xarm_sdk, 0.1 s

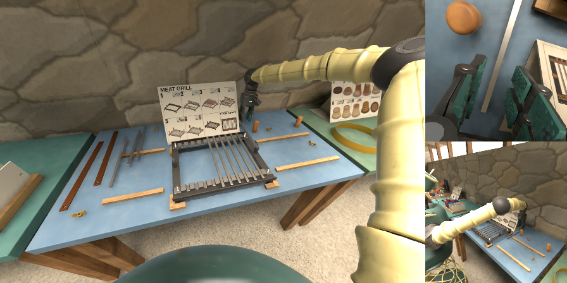R 875 -211 75, 0 2 -100, -21 98 2, 34. Base. Head -1 41. Camera 134 -1 521, 76 -1 -65, -2 -100 0
arm.set_servo_cartesian([874.8, -210.8, 75.4, 178.8, 0.2, -167.6])
arm.set_gripper_position(258)
base.move(0.0, 0.0, 0.0)
head.move(-1.0, 40.5)

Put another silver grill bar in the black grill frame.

arm.set_servo_cartesian([878.1, -209.3, 49.9, 176.2, 0.2, -167.1])
